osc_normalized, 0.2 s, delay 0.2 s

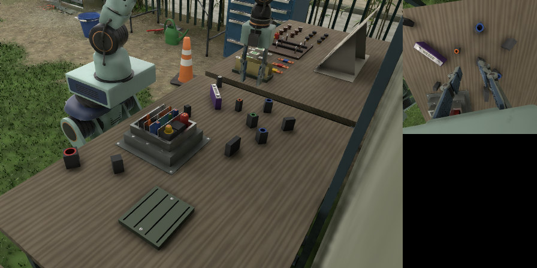R 511 179 175, 0 1 -100, 100 10 0, 46. Base. Camera 852 -767 660, -39 70 -60, 85 52 5

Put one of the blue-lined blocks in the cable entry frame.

[0.103, 0.204, -0.122, -0.010, 0.001, 0.181, 0.34, 0.000, 0.000, 0.000]
